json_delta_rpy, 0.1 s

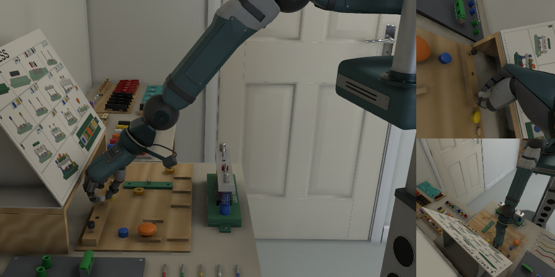R 191 708 42, 37 12 -92, -30 96 0, 7, tips 15 31 124, 16 63 125, 6 44 74. Base. Camera -768 759 558, 89 -27 -37, -28 -96 3

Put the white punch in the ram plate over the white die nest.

{"arm": {"grip": 0.03, "thumb": {"thumb_x": 0.1, "thumb_y": 1.0, "thumb_z": 0.0}, "index": {"index_x": 0.0, "index_y": -1.0, "index_z": 0.0}}}
